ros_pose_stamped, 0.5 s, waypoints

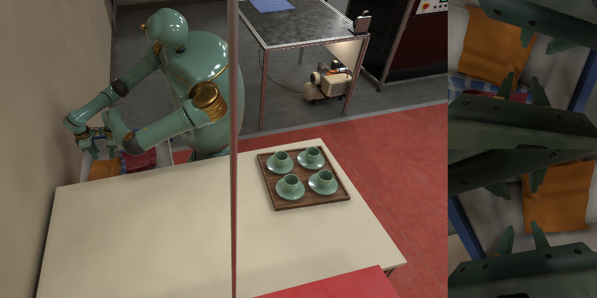R 545 -137 735, -13 3 -99, 21 98 0, 36. L 477 -111 733, 26 -4 -96, -19 -98 -1, 35. Base. Camera 435 1099 1774, -30 -66 -69, -90 43 -2
right_pose: {position: {x: 0.5455, y: -0.1369, z: 0.7345}, orientation: {x: -0.106, y: -0.992, z: -0.009, w: 0.069}}
right_gripper: {position: 0.0360}
left_pose: {position: {x: 0.4774, y: -0.1105, z: 0.7327}, orientation: {x: 0.987, y: -0.094, z: 0.132, w: 0.008}}
left_gripper: {position: 0.0353}
base: {forward: 0.0000, left: 0.0000, turn_left: 0.000}

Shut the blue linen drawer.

right_pose: {position: {x: 0.5322, y: -0.1540, z: 0.8395}, orientation: {x: -0.283, y: -0.958, z: -0.012, w: 0.044}}
left_pose: {position: {x: 0.4360, y: -0.0679, z: 0.8389}, orientation: {x: 0.959, y: -0.271, z: 0.084, w: 0.017}}
